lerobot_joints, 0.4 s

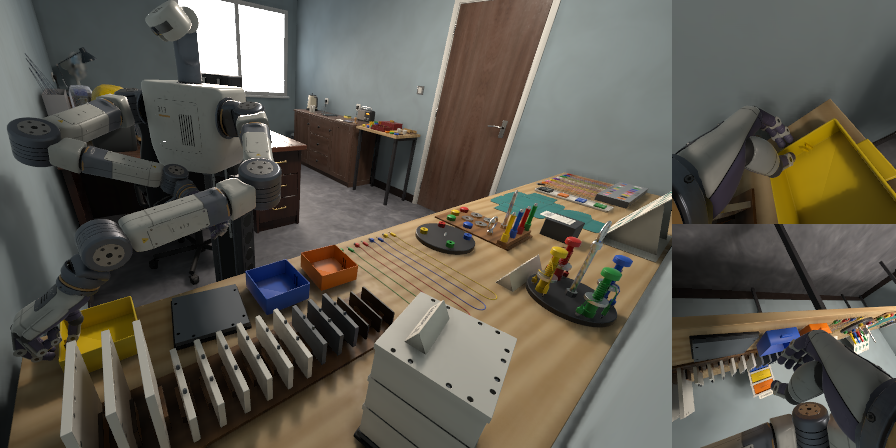R joints 80 -2 -116 119 -3 -51 -36, 341 239 910, 73 68 1, -48 52 -71, 27, tips 15 26 125, 21 67 125, 4 68 125, -12 69 122, -28 71 109. L joints 71 35 -80 66 82 -45 -8, 704 183 828, 0 -1 -100, -81 59 -1, 13, tips 15 -32 124, 24 -61 125, 7 -61 125, -10 -40 60, -22 -41 54. Torso joints 661. Base. Camera 956 738 1314, -87 -21 -44, -27 96 8
{"right_j1.pos": 80.4, "right_j2.pos": -1.6, "right_j3.pos": -116.1, "right_j4.pos": 118.5, "right_j5.pos": -3.2, "right_j6.pos": -51.3, "right_j7.pos": -36.5, "right_grip.pos": 28, "right_thumb_x.pos": 15.2, "right_thumb_y.pos": 25.6, "right_thumb_z.pos": 124.5, "right_index_x.pos": 21.0, "right_index_y.pos": 67.5, "right_index_z.pos": 125.5, "right_middle_x.pos": 4.1, "right_middle_y.pos": 67.8, "right_middle_z.pos": 125.2, "right_ring_x.pos": -12.4, "right_ring_y.pos": 68.7, "right_ring_z.pos": 121.7, "right_little_x.pos": -27.5, "right_little_y.pos": 70.7, "right_little_z.pos": 109.2, "left_j1.pos": 71.1, "left_j2.pos": 34.7, "left_j3.pos": -80.5, "left_j4.pos": 65.7, "left_j5.pos": 81.7, "left_j6.pos": -45.3, "left_j7.pos": -8.1, "left_grip.pos": 14, "left_thumb_x.pos": 15.1, "left_thumb_y.pos": -32.4, "left_thumb_z.pos": 124.1, "left_index_x.pos": 24.2, "left_index_y.pos": -60.9, "left_index_z.pos": 125.3, "left_middle_x.pos": 6.7, "left_middle_y.pos": -60.8, "left_middle_z.pos": 124.8, "left_ring_x.pos": -10.0, "left_ring_y.pos": -40.0, "left_ring_z.pos": 60.4, "left_little_x.pos": -21.9, "left_little_y.pos": -40.6, "left_little_z.pos": 54.4, "t1.pos": 660.5, "forward.pos": 0.0, "left.pos": 0.0, "turn_left.pos": 0.0}

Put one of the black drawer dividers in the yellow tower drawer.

{"right_j1.pos": 80.4, "right_j2.pos": -1.5, "right_j3.pos": -116.0, "right_j4.pos": 118.6, "right_j5.pos": -3.2, "right_j6.pos": -51.3, "right_j7.pos": -36.5, "right_grip.pos": 28, "right_thumb_x.pos": 15.4, "right_thumb_y.pos": 25.6, "right_thumb_z.pos": 124.5, "right_index_x.pos": 21.0, "right_index_y.pos": 67.7, "right_index_z.pos": 125.5, "right_middle_x.pos": 4.1, "right_middle_y.pos": 67.9, "right_middle_z.pos": 124.4, "right_ring_x.pos": -12.5, "right_ring_y.pos": 69.0, "right_ring_z.pos": 121.8, "right_little_x.pos": -27.5, "right_little_y.pos": 70.6, "right_little_z.pos": 109.2, "left_j1.pos": 73.2, "left_j2.pos": 35.4, "left_j3.pos": -82.3, "left_j4.pos": 66.8, "left_j5.pos": 82.9, "left_j6.pos": -45.6, "left_j7.pos": -7.1, "left_grip.pos": 14, "left_thumb_x.pos": 15.4, "left_thumb_y.pos": -32.0, "left_thumb_z.pos": 123.9, "left_index_x.pos": 24.7, "left_index_y.pos": -61.1, "left_index_z.pos": 125.1, "left_middle_x.pos": 6.8, "left_middle_y.pos": -61.3, "left_middle_z.pos": 124.7, "left_ring_x.pos": -9.9, "left_ring_y.pos": -40.0, "left_ring_z.pos": 63.5, "left_little_x.pos": -21.6, "left_little_y.pos": -39.7, "left_little_z.pos": 58.4, "t1.pos": 660.1, "forward.pos": -0.1, "left.pos": 0.0, "turn_left.pos": 0.0}
